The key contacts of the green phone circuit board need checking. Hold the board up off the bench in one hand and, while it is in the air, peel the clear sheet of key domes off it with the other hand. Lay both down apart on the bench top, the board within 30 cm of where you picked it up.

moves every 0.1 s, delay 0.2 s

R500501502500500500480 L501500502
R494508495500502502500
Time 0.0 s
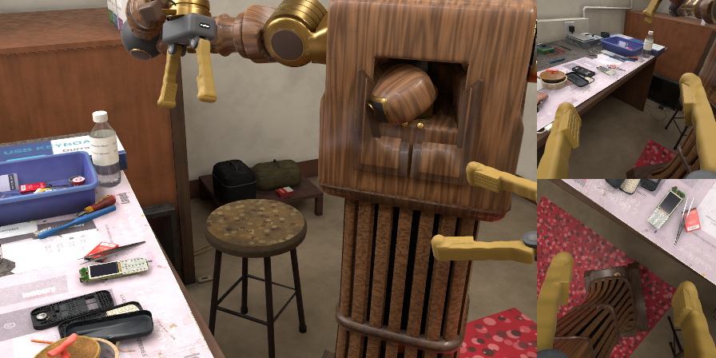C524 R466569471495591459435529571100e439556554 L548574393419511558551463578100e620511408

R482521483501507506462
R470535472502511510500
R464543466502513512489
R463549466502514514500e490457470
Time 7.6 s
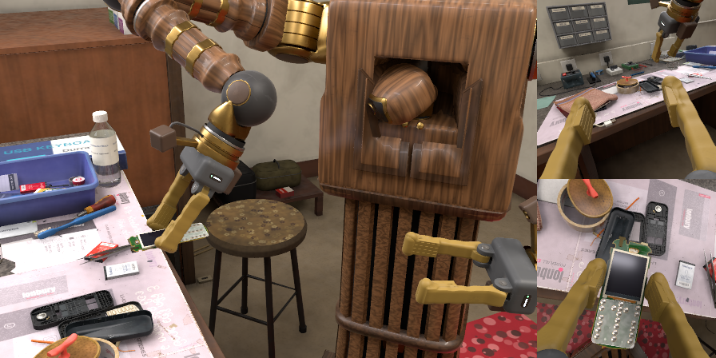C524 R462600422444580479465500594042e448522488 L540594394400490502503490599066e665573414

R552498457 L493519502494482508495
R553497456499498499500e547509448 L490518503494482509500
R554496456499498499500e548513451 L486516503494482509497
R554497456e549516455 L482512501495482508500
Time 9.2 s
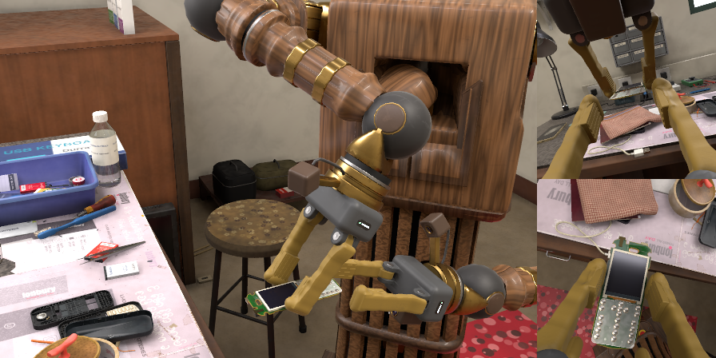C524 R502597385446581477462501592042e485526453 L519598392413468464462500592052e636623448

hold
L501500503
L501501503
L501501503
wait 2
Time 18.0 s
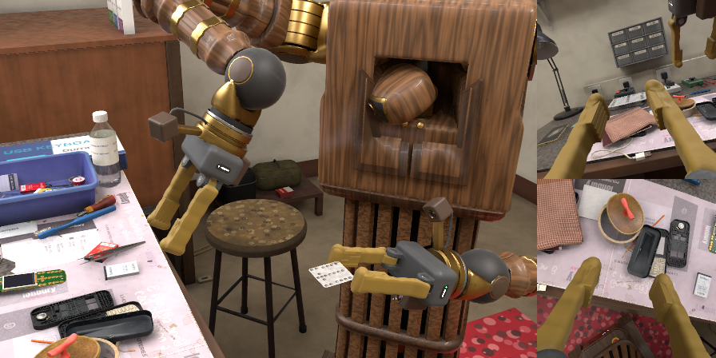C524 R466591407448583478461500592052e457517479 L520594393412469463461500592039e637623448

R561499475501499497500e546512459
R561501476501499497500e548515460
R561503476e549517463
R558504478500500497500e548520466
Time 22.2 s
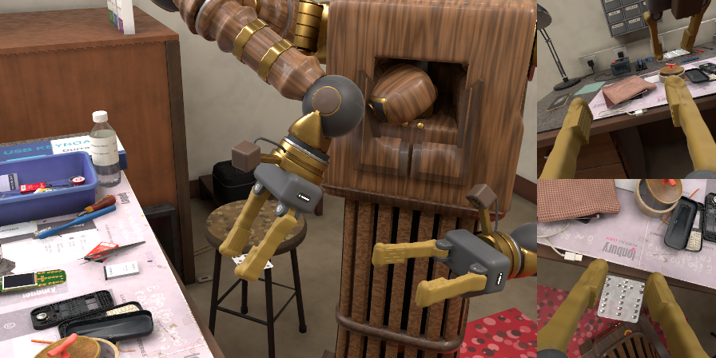C524 R486598403447581476460501592039e468518466 L537598396408495462462501592079e657617448

R452528545497501509500e473517518 L531505499510500476508e530431448
R453530546497501509500e475519518 L531505499511499476500e524428452
R454531545497501509500e476522517 L532505499511499475507e518428458
R457532542497501508500e478524515 L533505499511499475500e512433465
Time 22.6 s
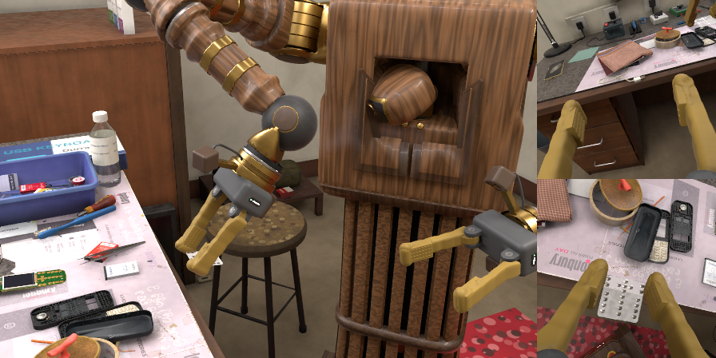C524 R470605417439575474461501592039e458520475 L546599395410522463462501593093e670600435

R461534538497501507500e481526512 L532504500510500477500e507444474
R468537532e486527507 L523503500507500483500
R476537525499500503500e490528502
R486532516 L505501502
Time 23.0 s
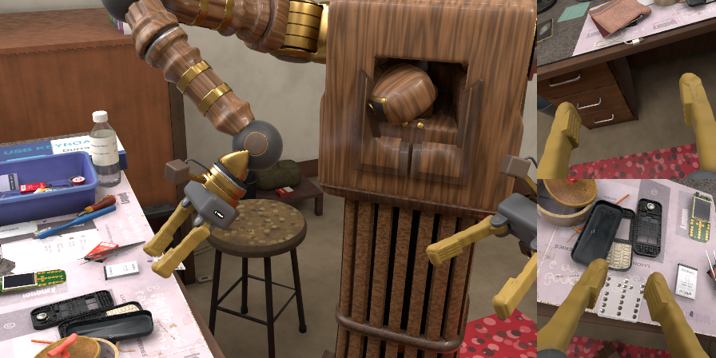C524 R456615430433568472462500592039e450526482 L556600394420549466461500592100e676578424

R493525509
R498517504
R500511502500500500510
hold
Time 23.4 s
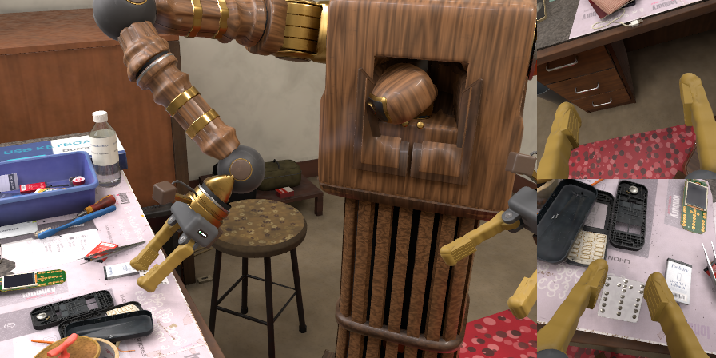C524 R450625436431566471462500592039e447533483 L559600394424557468461500592100e677573423

R500503502
hold
hold
hold
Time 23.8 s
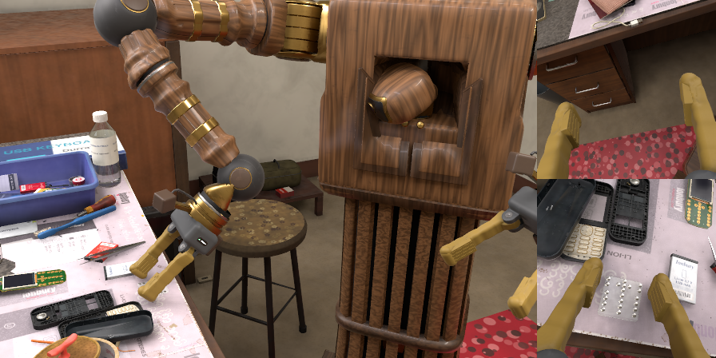C524 R450628436431566471462500592049e447535482 L560600394424557468461500592100e677573423

R503489502
R506477504500500500512
R513466507e502481505
R520461510500500500531e504479504
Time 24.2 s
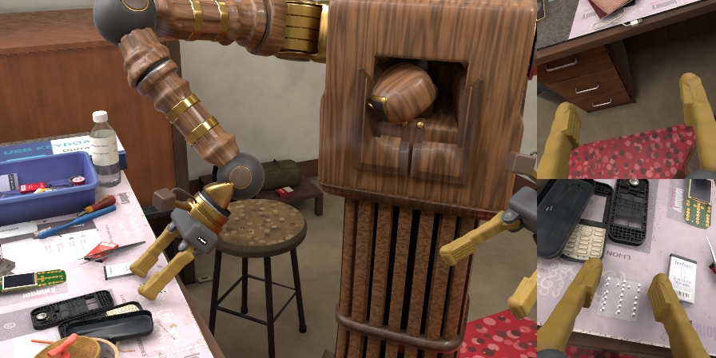C524 R450627436431566471462500592049e447535482 L559600394424557468461500592100e677573423

R528459514e508479500
R535458516500500501526e511478495
R539458518e514478491
R539461518
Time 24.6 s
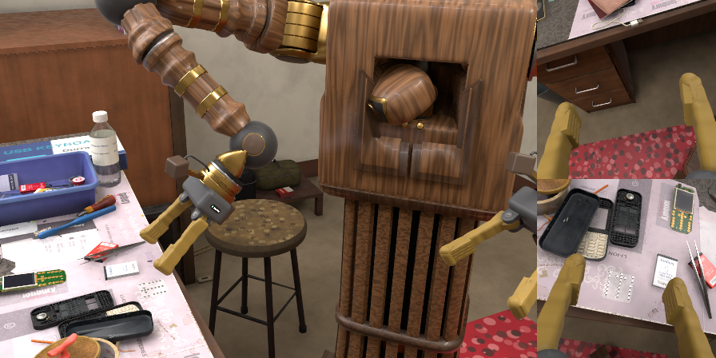C524 R457614439431567471462501592083e447527485 L559600394424557468461500592100e677573423

R529472514
R517485509
hold
hold
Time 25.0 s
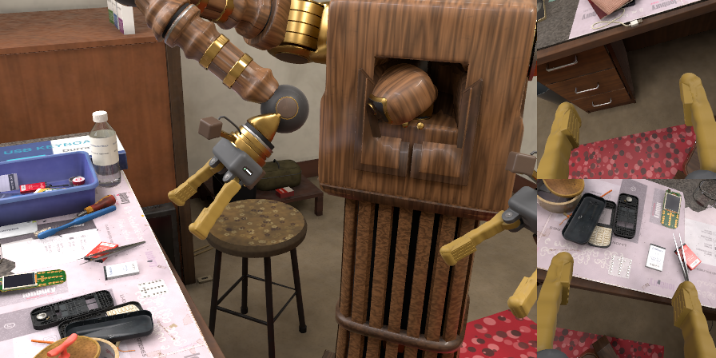C524 R467603443431566471461500592100e452520484 L560600394424557468461500592100e677573423

hold
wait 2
R502501501
hold
hold
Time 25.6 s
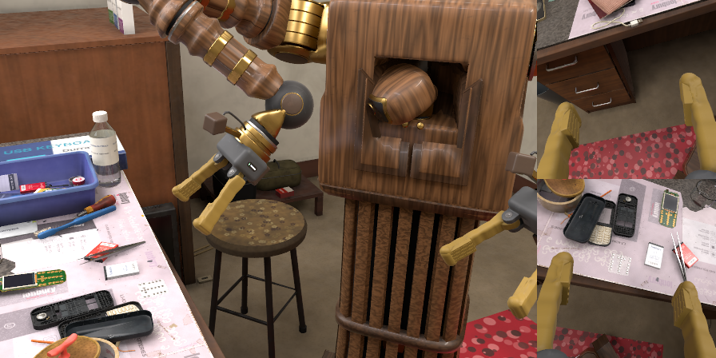C524 R468602444431566471462500592100e453519483 L559600394424557468461500592100e677573423

R502501501
hold
hold
hold
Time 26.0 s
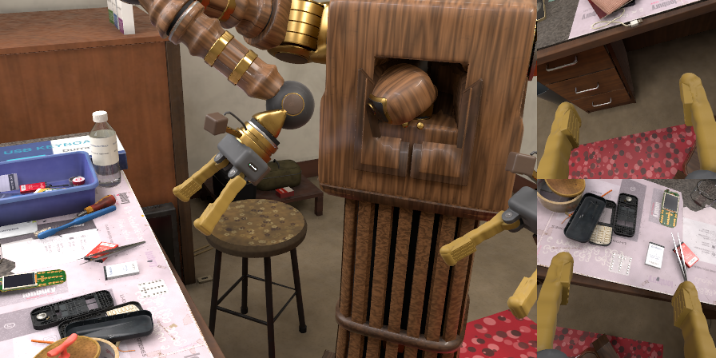C524 R469602444431566471462500592100e453519482 L559600394424557468461500592100e677573423

hold
hold
hold
hold
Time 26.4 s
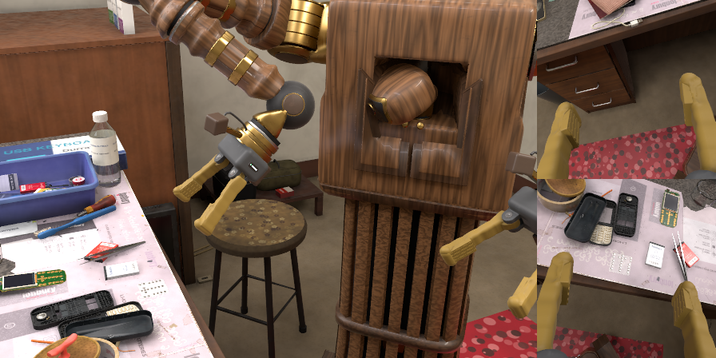C524 R469602444431566471462500592100e453519482 L559600394424557468461500592100e677573423

hold
hold
hold
hold
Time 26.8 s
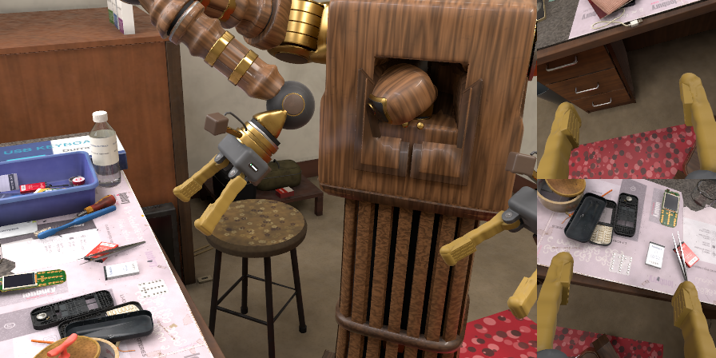C524 R469602444431566471462500592100e453519482 L559600394424557468461500592100e677573423

done
